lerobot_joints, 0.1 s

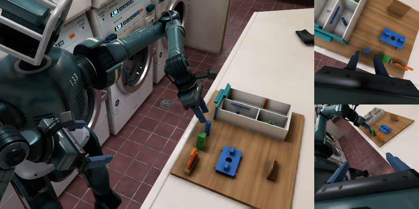R joints 69 37 -26 123 -72 87 10, 345 -62 1306, 5 81 -59, 97 -18 -16, 110. L joints 135 75 -125 130 -105 83 78, 420 342 1148, 44 21 -87, 41 -91 -1, 42. Torso joints 490. Base. Camera 750 -328 1823, -47 59 -65, 78 63 1
{"right_j1.pos": 68.7, "right_j2.pos": 37.3, "right_j3.pos": -25.8, "right_j4.pos": 122.9, "right_j5.pos": -72.4, "right_j6.pos": 87.3, "right_j7.pos": 9.6, "right_grip.pos": 100, "left_j1.pos": 134.8, "left_j2.pos": 74.5, "left_j3.pos": -124.9, "left_j4.pos": 130.2, "left_j5.pos": -104.8, "left_j6.pos": 83.5, "left_j7.pos": 77.7, "left_grip.pos": 38, "t1.pos": 490.3, "forward.pos": 0.0, "left.pos": 0.0, "turn_left.pos": 0.0}

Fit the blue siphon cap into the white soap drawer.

{"right_j1.pos": 68.7, "right_j2.pos": 37.3, "right_j3.pos": -25.9, "right_j4.pos": 122.9, "right_j5.pos": -72.4, "right_j6.pos": 87.3, "right_j7.pos": 9.6, "right_grip.pos": 100, "left_j1.pos": 133.4, "left_j2.pos": 74.5, "left_j3.pos": -125.4, "left_j4.pos": 129.7, "left_j5.pos": -106.3, "left_j6.pos": 82.1, "left_j7.pos": 77.7, "left_grip.pos": 38, "t1.pos": 490.3, "forward.pos": -0.1, "left.pos": -0.2, "turn_left.pos": 0.0}
